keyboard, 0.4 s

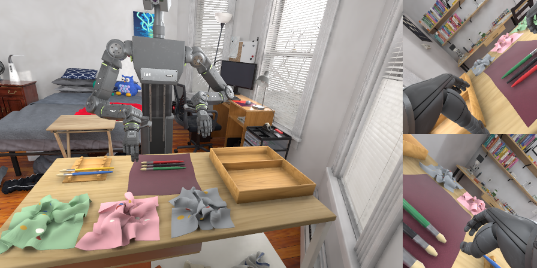R -246 433 757, 4 99 -16, 25 -17 -95, 20, tips 13 23 104, 20 55 106, 5 56 105, -8 34 56, -18 33 50. L 31 371 952, 7 97 -25, -24 26 94, 81, tips 13 10 103, 18 -89 104, 3 -90 105, -11 -90 102, -24 -88 86. Base. Camera 499, 3 37 93, 100 -8 0

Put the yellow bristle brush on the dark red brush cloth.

R> a78 f2 s18 k4 l1
